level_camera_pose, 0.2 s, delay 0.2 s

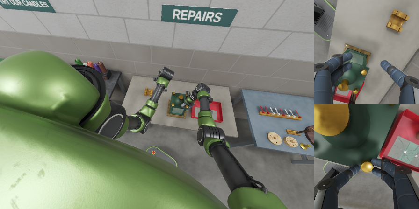R 262 818 423, 6 100 2, 96 -6 27, 25, tips 0 -23 145, 12 18 146, -12 18 147. L 52 717 557, 0 100 0, -11 0 99, 59, tips 0 38 145, 12 -38 147, -12 -38 147. Base. Camera 1018, 0 88 48, 100 0 0
R565705356506600502596494527025t500500500i500500500m500500500 L513679389500600500489500599059t500500500i500500500m500500500 B500500500

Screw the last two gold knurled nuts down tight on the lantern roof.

R565704356506600502597494523000t500527488i500479491m500479491 L513679389500600500489500599060
